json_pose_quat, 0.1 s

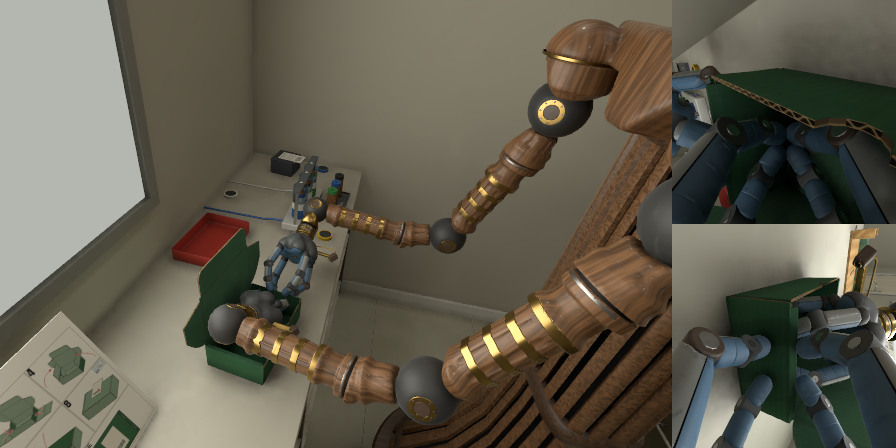R 672 -95 76, 17 87 -47, 76 19 62, 44, tips 0 -33 179, 31 0 179, 0 31 178, -31 -1 178. L 683 -56 30, -14 -76 -63, -61 57 -55, 10, tips 0 17 178, 13 4 176, -3 -13 176, -17 0 178. Base. Camera 501 673 846, 4 -83 -56, -98 -13 12
{"right": {"position": [0.672, -0.095, 0.076], "rotation": [0.151, -0.403, -0.757, -0.491], "gripper": 0.044, "thumb": [0.000, -0.033, 0.179], "index": [0.031, 0.000, 0.179], "middle": [0.000, 0.031, 0.178], "ring": [-0.031, -0.001, 0.178]}, "left": {"position": [0.683, -0.056, 0.030], "rotation": [0.199, 0.266, -0.863, 0.380], "gripper": 0.010, "thumb": [0.000, 0.017, 0.178], "index": [0.013, 0.004, 0.176], "middle": [-0.003, -0.013, 0.176], "ring": [-0.017, 0.000, 0.178]}, "base": [0.000, 0.000, 0.000]}

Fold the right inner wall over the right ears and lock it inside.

{"right": {"position": [0.672, -0.087, 0.074], "rotation": [0.159, -0.392, -0.739, -0.525], "gripper": 0.040, "thumb": [0.000, -0.029, 0.179], "index": [0.030, 0.000, 0.179], "middle": [-0.001, 0.031, 0.178], "ring": [-0.027, 0.004, 0.177]}, "left": {"position": [0.679, -0.066, 0.027], "rotation": [0.202, 0.264, -0.863, 0.381], "gripper": 0.021, "thumb": [0.000, 0.018, 0.180], "index": [0.023, -0.004, 0.181], "middle": [0.004, -0.023, 0.182], "ring": [-0.020, 0.001, 0.180]}}
